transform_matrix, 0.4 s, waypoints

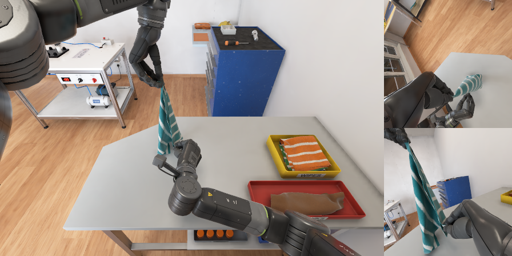R 505 55 111, 69 49 -53, 70 -65 31, 0, tips 12 43 124, 17 51 126, 3 46 125, -13 46 121, -28 49 109. L 549 92 340, -21 -41 -89, -2 -91 42, 0, tips 15 -46 125, 21 -54 127, 4 -48 126, -12 -47 121, -28 -49 110. Base. Head 0 40. Camera 104 0 574, 73 0 -68, 0 -100 0
right matrix: 0.195 0.697 0.690 0.505 0.582 -0.649 0.490 0.055 0.789 0.306 -0.532 0.111; gripper: 0.000; thumb: 0.012 0.043 0.124; index: 0.017 0.051 0.126; middle: 0.003 0.046 0.125; ring: -0.013 0.046 0.121; little: -0.028 0.049 0.109
left matrix: 0.977 -0.023 -0.211 0.549 -0.110 -0.905 -0.411 0.092 -0.181 0.425 -0.887 0.340; gripper: 0.000; thumb: 0.015 -0.046 0.125; index: 0.021 -0.054 0.127; middle: 0.004 -0.048 0.126; ring: -0.012 -0.047 0.121; little: -0.028 -0.049 0.110
base: 0.000 0.000 0.000
head: 0.001 0.697

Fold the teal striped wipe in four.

right matrix: 0.205 0.708 0.676 0.502 0.591 -0.640 0.491 0.050 0.780 0.299 -0.549 0.116; thumb: 0.018 0.066 0.115; index: 0.020 0.037 0.120; middle: 0.005 0.042 0.123
left matrix: 0.974 -0.058 -0.218 0.546 -0.143 -0.907 -0.396 0.094 -0.175 0.417 -0.892 0.342; gripper: 0.001; thumb: 0.018 -0.070 0.115; index: 0.020 -0.037 0.120; middle: 0.004 -0.042 0.122; ring: -0.012 -0.048 0.121
